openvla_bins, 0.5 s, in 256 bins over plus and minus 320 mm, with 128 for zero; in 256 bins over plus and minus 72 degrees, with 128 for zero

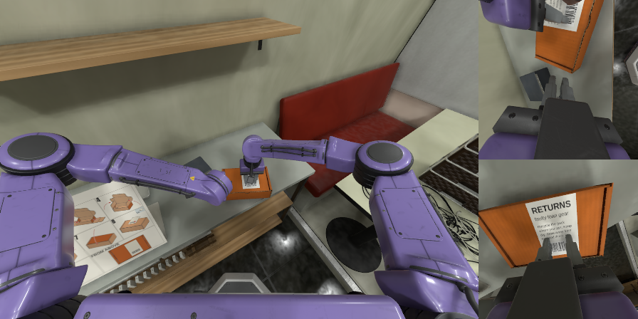R 50 91 716, 0 65 76, 100 -5 5, 30. L -73 102 626, -4 14 99, 5 99 -13, 12. Base. Camera 682, 0 -65 -76

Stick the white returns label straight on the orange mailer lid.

129 136 121 128 128 128 81 114 124 129 119 129 128 33 128 128 128
